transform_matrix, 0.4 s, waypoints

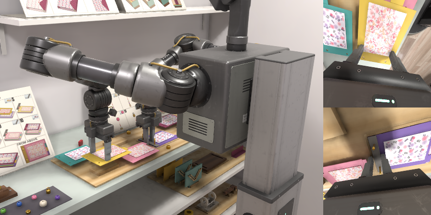R 456 -13 847, -1 0 -100, 5 -100 0, 23. L 410 273 897, 0 0 -100, -100 -5 0, 74. Base. Camera -556 946 1466, 66 -68 -32, -71 -70 1
right matrix: 0.999 0.048 -0.005 0.456 0.048 -0.999 -0.003 -0.013 -0.006 0.003 -1.000 0.847; gripper: 0.023
left matrix: 0.049 -0.999 0.003 0.410 -0.999 -0.049 0.000 0.273 0.000 -0.003 -1.000 0.897; gripper: 0.074
base: 0.000 0.000 0.000

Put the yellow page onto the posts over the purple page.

right matrix: 0.999 0.050 0.003 0.456 0.050 -0.999 0.001 -0.028 0.003 -0.001 -1.000 0.884; gripper: 0.027
left matrix: 0.040 -0.999 -0.002 0.425 -0.999 -0.040 -0.001 0.175 0.001 0.002 -1.000 0.906; gripper: 0.068
base: 0.000 0.000 -0.001
